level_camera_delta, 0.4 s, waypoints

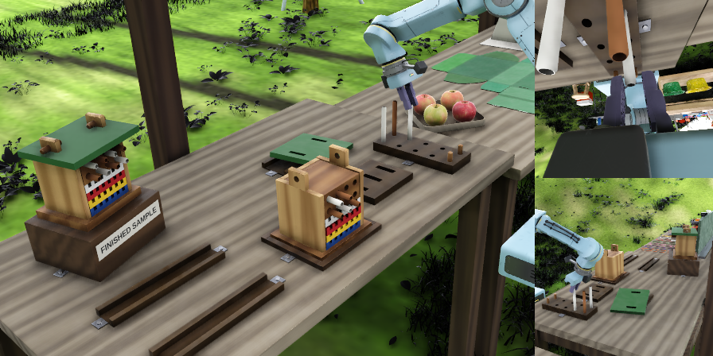R 323 642 1556, 31 90 -30, 70 0 72, 19. Base. Camera 771, -4 47 88, 100 8 0

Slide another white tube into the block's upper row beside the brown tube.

R500514500500500501500 B500500500
